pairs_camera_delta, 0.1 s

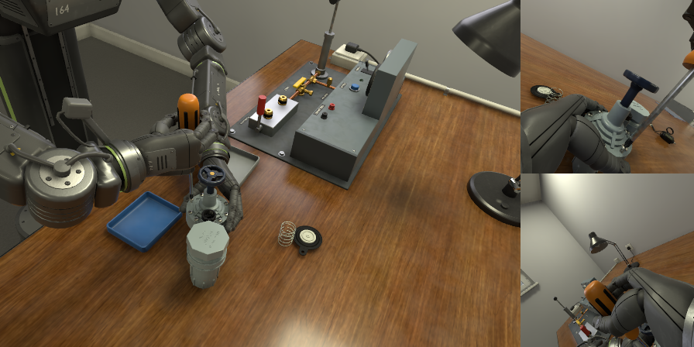R -101 -79 545, 10 -56 82, 99 13 -3, 23, tips 12 21 105, 20 57 106, 6 57 105, -8 33 55, -18 33 50. L -93 73 645, -43 77 -47, -90 -36 23, 71, tips 12 1 104, 18 -87 105, 3 -78 107, -11 -77 103, -23 -77 90. Camera 566, 12 -73 -67

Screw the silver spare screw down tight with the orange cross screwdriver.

R: position x=-1 y=-1 z=-1 rotation rx=+0.3 ry=-0.9 rz=-1.0 grip=-2 thumb thumb_x=+0 thumb_y=+3 thumb_z=+0 index index_x=+0 index_y=-3 index_z=+0 middle middle_x=+0 middle_y=-2 middle_z=+0 little little_x=+0 little_y=+0 little_z=+0 | L: position x=+0 y=+0 z=+1 rotation rx=+0.1 ry=-0.1 rz=+0.1 grip=-15 thumb thumb_x=-1 thumb_y=-20 thumb_z=+1 index index_x=-1 index_y=+8 index_z=+2 middle middle_x=+0 middle_y=+14 middle_z=-2 ring ring_x=+1 ring_y=+1 ring_z=+0
